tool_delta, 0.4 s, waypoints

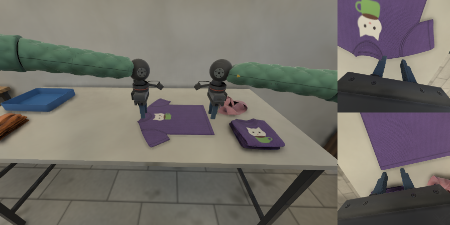R 209 355 553, 0 100 0, 3 0 100, 36. L -121 355 562, 0 100 0, -4 0 -100, 39. Base. Camera 442, 0 53 85, 100 0 0

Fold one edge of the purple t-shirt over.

R507509573500500498504 L494495572500500497500 B500500500
